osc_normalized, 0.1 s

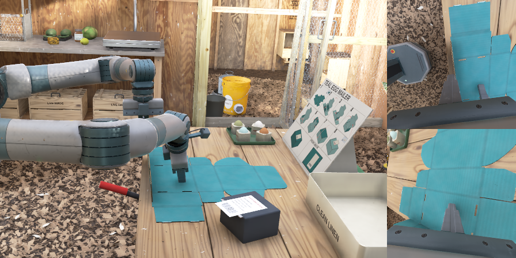R 684 -52 867, 19 47 -86, -4 -88 -48, 0. L 572 48 929, 3 -12 -99, 100 -5 3, 0. Base. Camera 443 -1368 1510, 19 92 -33, 98 -18 5

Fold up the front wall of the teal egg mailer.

[0.000, 0.000, 0.000, 0.000, 0.000, 0.000, 1.00, 0.075, -0.002, -0.043, -0.014, 0.013, -0.004, 1.00, 0.000, 0.000, 0.000]
